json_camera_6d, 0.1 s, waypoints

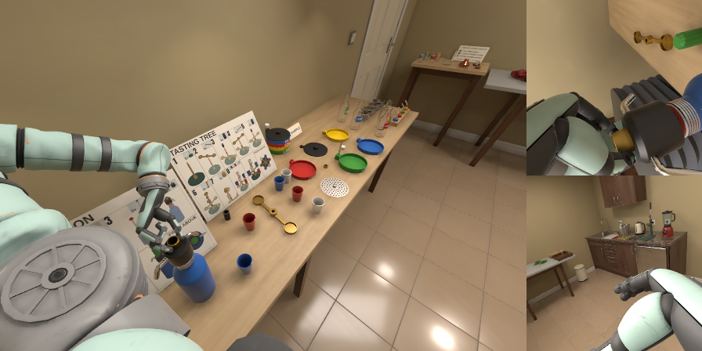R 746 13 -14, 28 -11 95, 95 17 -25, 81, tips 13 -10 103, 18 89 104, 3 90 105. L -190 142 432, 73 68 7, 48 -58 66, 9, tips 13 -25 104, 13 -55 105, 5 -38 52. Base. Head 34 38. Camera 645, -4 -75 -66
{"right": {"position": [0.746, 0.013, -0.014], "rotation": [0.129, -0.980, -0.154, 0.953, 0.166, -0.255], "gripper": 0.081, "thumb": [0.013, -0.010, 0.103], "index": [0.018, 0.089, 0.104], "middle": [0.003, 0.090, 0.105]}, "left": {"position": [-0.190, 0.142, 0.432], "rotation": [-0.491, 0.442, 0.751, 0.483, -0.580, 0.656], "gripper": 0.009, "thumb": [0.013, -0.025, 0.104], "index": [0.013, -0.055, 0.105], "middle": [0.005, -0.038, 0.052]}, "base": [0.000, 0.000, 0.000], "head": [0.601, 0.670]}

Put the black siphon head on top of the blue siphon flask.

{"right": {"position": [0.745, 0.013, -0.015], "rotation": [0.126, -0.980, -0.157, 0.952, 0.164, -0.259], "gripper": 0.081, "thumb": [0.013, -0.010, 0.103], "index": [0.018, 0.089, 0.104], "middle": [0.003, 0.090, 0.105]}, "left": {"position": [-0.190, 0.154, 0.443], "rotation": [-0.488, 0.444, 0.752, 0.483, -0.580, 0.656], "gripper": 0.000, "thumb": [0.014, -0.039, 0.100], "index": [0.015, -0.041, 0.101], "middle": [0.005, -0.038, 0.052]}, "base": [0.000, 0.000, 0.000], "head": [0.597, 0.670]}
